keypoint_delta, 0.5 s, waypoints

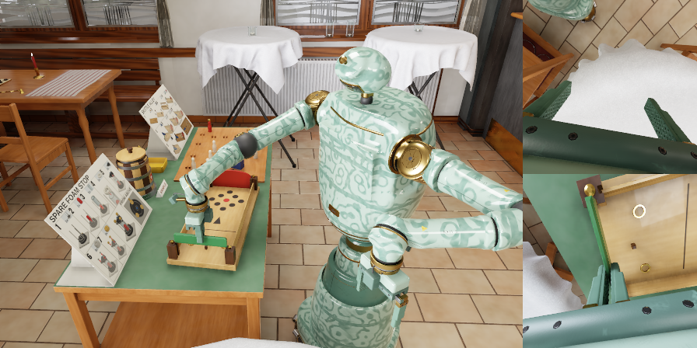R -213 828 1002, 0 100 -1, 16 1 99, 6. L 264 743 651, 0 100 0, 45 0 -89, 110. Base. Camera 942, -1 51 86, 100 2 0

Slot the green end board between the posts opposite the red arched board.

R500513500501500505499500494 L500500500 B500500500
